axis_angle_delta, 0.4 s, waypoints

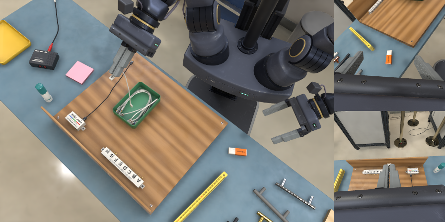R 508 -296 311, 78 -21 -59, -26 -97 0, 2. L 382 143 122, 49 -66 -57, -87 -30 -39, 110. Camera 803 -56 870, -40 -13 -91, -40 92 4

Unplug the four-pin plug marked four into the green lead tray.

right position: 0.0 -4.2 -2.9; rotation: 0.07 -0.99 0.13 0.7; gripper: 0.3
